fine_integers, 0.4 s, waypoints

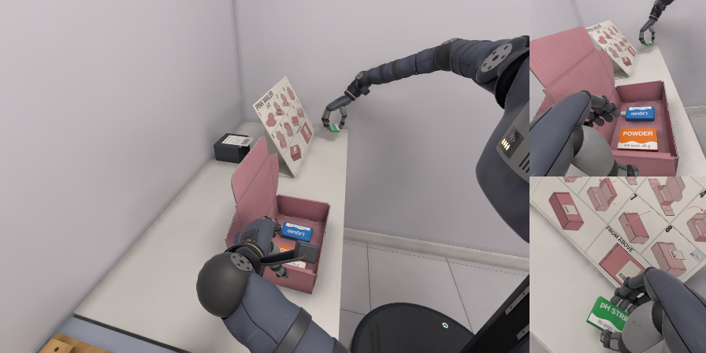R 434 -650 72, 1 11 -99, 97 24 4, 35, tips 15 17 124, 21 67 125, 4 67 125, -12 67 122, -28 63 110. L 495 127 124, -27 -40 -88, -39 88 -28, 73, tips 14 -3 124, 20 -90 126, 4 -90 125, -13 -91 122, -27 -90 109. Base. Camera 413 461 543, 25 -79 -56, -96 -28 -4
43417,-64953,7184,-18981,-24181,-1474,3545,1548,1681,12431,2146,6709,12513,416,6742,12516,-1210,6740,12198,-2752,6316,10963,49453,12652,12355,4899,-27021,4985,7250,1442,-269,12433,2047,-9013,12566,403,-9026,12527,-1268,-9110,12154,-2697,-9043,10873,0,0,0

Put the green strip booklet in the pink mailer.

43514,-63806,8645,-19088,-24098,-1475,2017,1528,3031,12231,2116,5955,12311,434,6351,12400,-1190,6570,12163,-2756,6309,10965,49448,13670,12488,5423,-26460,5453,6215,1542,-1169,12433,2147,-8313,12566,403,-8226,12527,-1268,-8210,12154,-2705,-8268,10965,-4,0,-3
